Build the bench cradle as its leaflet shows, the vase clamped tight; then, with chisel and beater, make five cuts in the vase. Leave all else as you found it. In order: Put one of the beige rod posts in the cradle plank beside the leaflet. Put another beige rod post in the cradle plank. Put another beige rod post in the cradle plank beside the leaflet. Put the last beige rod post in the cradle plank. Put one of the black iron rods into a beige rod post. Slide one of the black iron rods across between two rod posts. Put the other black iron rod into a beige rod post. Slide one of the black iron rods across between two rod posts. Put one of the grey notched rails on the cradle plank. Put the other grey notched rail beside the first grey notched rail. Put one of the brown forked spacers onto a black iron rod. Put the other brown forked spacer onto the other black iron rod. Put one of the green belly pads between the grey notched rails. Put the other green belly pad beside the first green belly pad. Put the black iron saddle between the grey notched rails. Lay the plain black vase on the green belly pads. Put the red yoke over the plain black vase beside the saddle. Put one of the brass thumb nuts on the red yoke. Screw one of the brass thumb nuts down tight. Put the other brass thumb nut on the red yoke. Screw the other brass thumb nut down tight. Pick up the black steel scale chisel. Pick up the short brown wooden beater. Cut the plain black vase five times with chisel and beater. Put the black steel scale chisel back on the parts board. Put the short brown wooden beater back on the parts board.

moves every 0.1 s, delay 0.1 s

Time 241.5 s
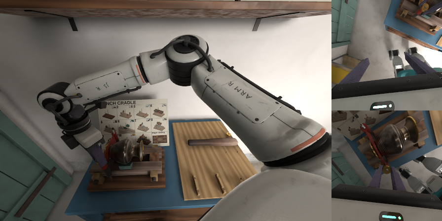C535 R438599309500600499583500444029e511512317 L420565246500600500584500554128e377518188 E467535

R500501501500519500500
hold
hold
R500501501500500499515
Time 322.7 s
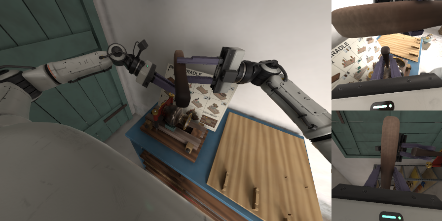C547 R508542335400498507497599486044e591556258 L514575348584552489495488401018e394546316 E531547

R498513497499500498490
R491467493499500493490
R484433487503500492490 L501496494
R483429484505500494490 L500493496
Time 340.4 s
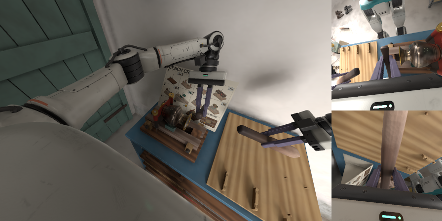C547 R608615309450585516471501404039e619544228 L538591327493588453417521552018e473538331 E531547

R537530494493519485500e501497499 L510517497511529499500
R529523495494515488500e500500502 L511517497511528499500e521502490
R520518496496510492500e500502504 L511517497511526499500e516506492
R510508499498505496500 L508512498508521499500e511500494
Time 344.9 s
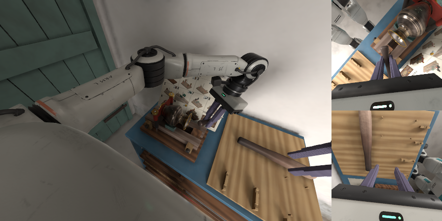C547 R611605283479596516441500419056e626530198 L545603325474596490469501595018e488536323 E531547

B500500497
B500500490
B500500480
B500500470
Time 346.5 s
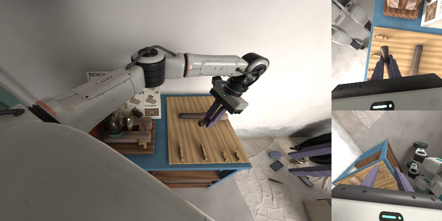C547 R611605282479596516442500419056e626530201 L545603324474596490470501595018e485536323 E531547

B500500436
B500500443
L500500500 B500500451
L500500500500499500500 B500500460
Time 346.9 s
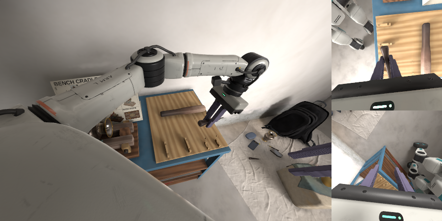C547 R611605282478596516442500419056e626530200 L545603325474596491470501596018e486536323 E531547

L499500500 B500500470
R499500501 B500500480
L499500501 B500500490
R499500501
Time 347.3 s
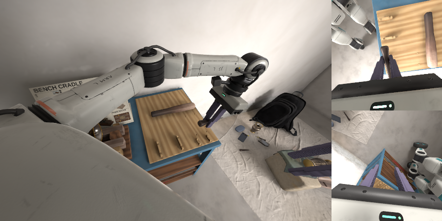C547 R611605283479596516442500419056e626530198 L545603325474596490470501595018e488536324 E531547

hold
L500499500
hold
hold
L500502500
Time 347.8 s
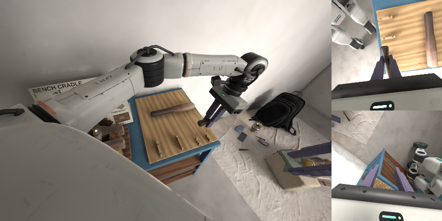C547 R611605283479596515442500419056e626530198 L545603325474596490470501595018e488536324 E531547

L501512500
L503524500
L504535500
L505543500500501500500
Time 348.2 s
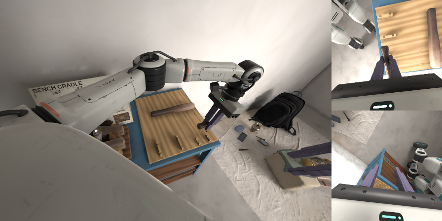C547 R611605283479596515442500419056e626530198 L546610325474596490470502595018e489539323 E531547

L506546499
L505544500
L504535500
L503525500500501500500
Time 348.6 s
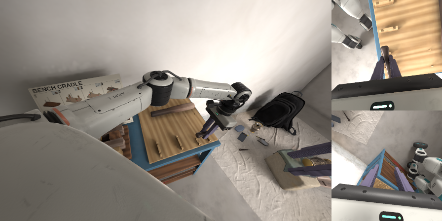C547 R611605283479596515442500419056e626530198 L548628325473596490470502595018e493549318 E531547

L502513500
hold
hold
hold
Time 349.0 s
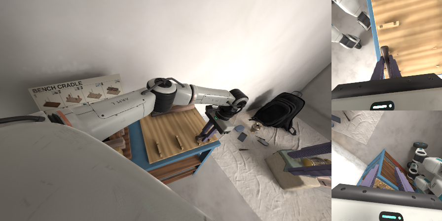C547 R611605283479596515442500419056e626530198 L549635324473596490471502596018e496553315 E531547

L500506500500499500500
L500512500
L500512500
L501508501
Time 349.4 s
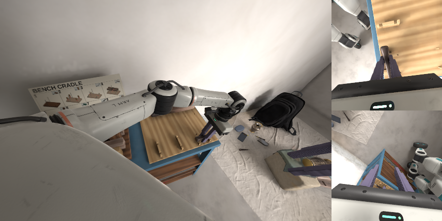C547 R611605283479596515442500419056e626530198 L549638324473596490470502595018e496554314 E531547

L501507500
L500507500
hold
hold
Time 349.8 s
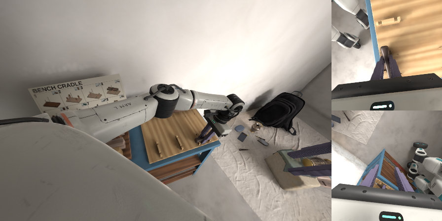C547 R611605283479596515442500419056e626530198 L549642325473596490470502596018e497556313 E531547

hold
L500501500
L500502500500500500514
hold
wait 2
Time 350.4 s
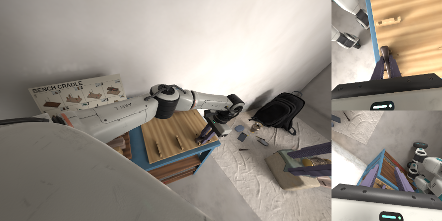C547 R611605283479596516442500419056e626530198 L549642325473596490470502595018e497556313 E531547

hold
hold
L500500501
L500490501
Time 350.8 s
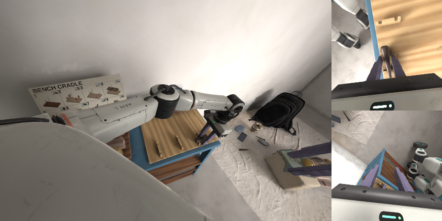C547 R611605283479596515442500419056e626530198 L549642325473596490470502596032e497556313 E531547

L499478499
L497467495
L495461491
L491458484
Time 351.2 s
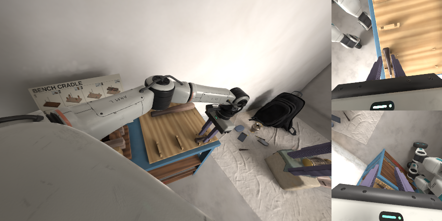C547 R611605283479596515442500419056e626530198 L548631323474596490471501596032e494552317 E531547

L487458477
L486459476
L487462477
L490470482
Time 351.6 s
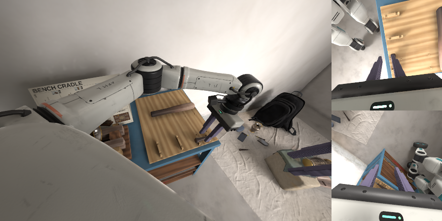C547 R611605283479596515442500419056e626530198 L544615315474596491471501596032e486542324 E531547

L493479487e496486503
L496489493
hold
hold
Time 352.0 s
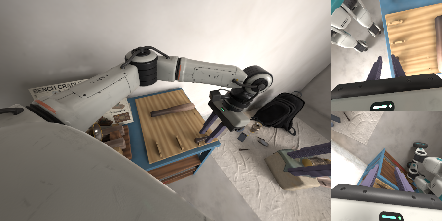C547 R611605283479596516442500419056e626530198 L540605309474596491470501596032e484537326 E531547

hold
hold
hold
hold
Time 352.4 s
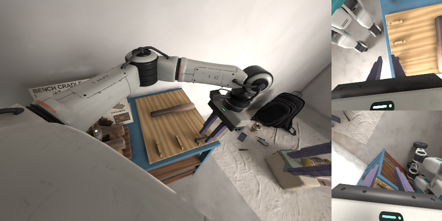C547 R611605283479596515442500419056e626530198 L540605309473596490470502596032e484537326 E531547

hold
hold
hold
hold
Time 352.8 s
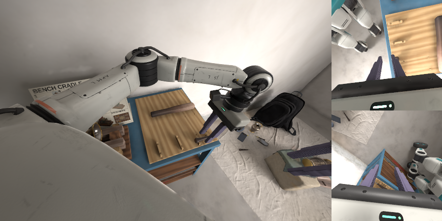C547 R611605283479596515442500419056e626530198 L540605309473596490470502596032e484537326 E531547

done
